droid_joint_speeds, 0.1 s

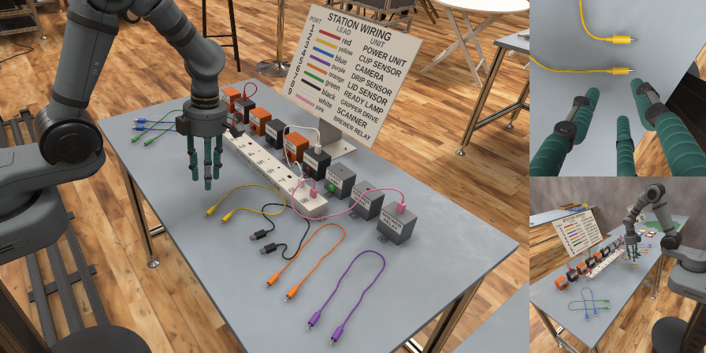R joints 10 -9 20 124 -17 48 -170, 478 -50 104, -11 -4 -99, -35 -93 8, 45. Torso joints 754. Base. Camera 178 -742 694, 45 64 -62, 82 -57 0

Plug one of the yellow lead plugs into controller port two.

[0.00, 0.00, 0.00, 0.00, 0.00, 0.00, 0.00, 0.65, 0.000, 0.000, 0.000, 0.00]
